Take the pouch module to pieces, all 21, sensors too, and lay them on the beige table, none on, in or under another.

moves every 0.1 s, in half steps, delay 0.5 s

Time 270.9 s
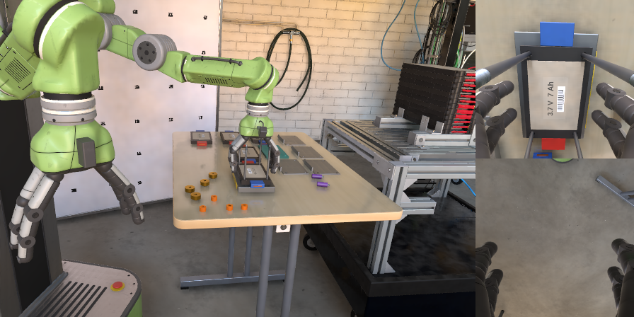C519 R452564357500600500574500567126t518426647i518574647m482574647r482426647e398519409 L518588485499600500401499487094t519555647i518445647m482445647r482555647e445515508

Lt500490500i500508500m500508500r500493500
Lt500487500i500511500m500512500r500489500
Li500512500m500511500r500489500
Lt500506500i500505500m500505500r500496500
Lt500504500i500504500r500497500
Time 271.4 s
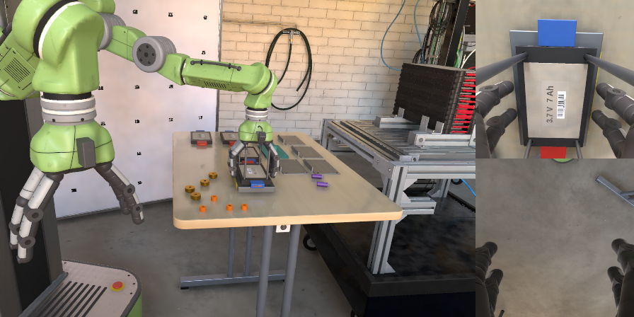C519 R452564357500600500574500567126t518426647i518574647m482574647r482426647e398519409 L518591485500600500401500487094t519555647i518445647m482445647r482555647e445516508

Lt500495500i500515499m500515499r500486499
Lt500484499i500526496m500526496r500473496
Lt500482498i500529495m500529495r500469495
hold
hold
Lt500485499
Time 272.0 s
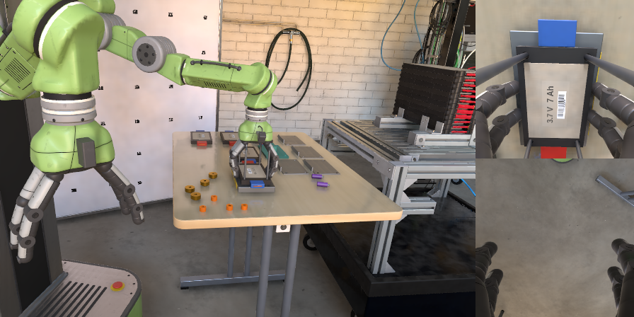C519 R452564357500600500574500567126t518426647i518574647m482574647r482426647e398519409 L518591485500600500401500487080t519550647i518454647m482454647r482547647e445516508

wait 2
L499492502
L499480502
L499456502
L497434500
L497408500
L497396500
L499390502
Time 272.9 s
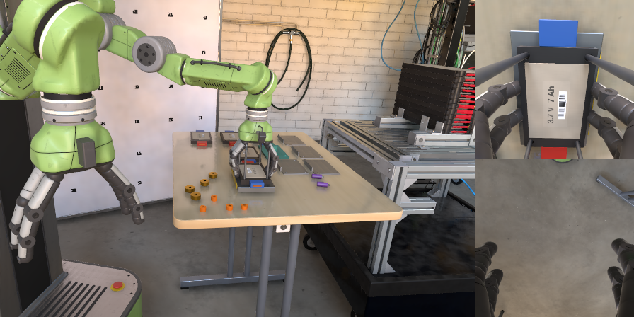C519 R452564357500600500574500567126t518426647i518574647m482574647r482426647e398519409 L518590485500600500401500487074t519546647i518456646m482456646r482546647e445516508

L499402502
L499436502
hold
hold
L499498502
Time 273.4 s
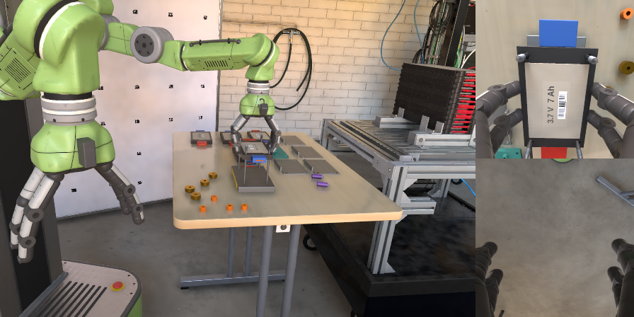C519 R452564357500600500574500567126t518426647i518574647m482574647r482426647e398519409 L518570485501600500401501487074t519546647i518456646m482456646r482546647e443510509

L495494506
L484484528e487506513
L471476557e471512528
L454482589
L440492612500498500500
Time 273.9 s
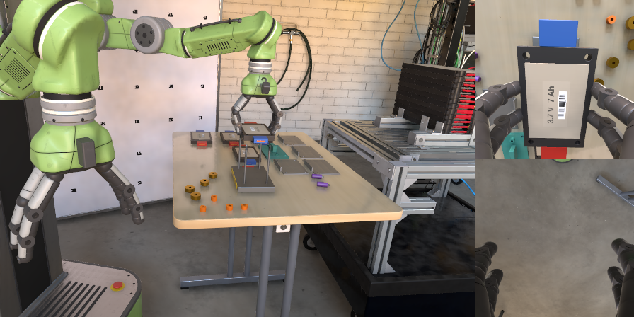C519 R452564357500600500574500567126t518426647i518574647m482574647r482426647e398519409 L518560485500600500401500487074t519546647i518456646m482456646r482546647e444504509

L430500621
Re501498498 L427504619500496503500e428526542
L429524610
L433554598
L447586573502498501500
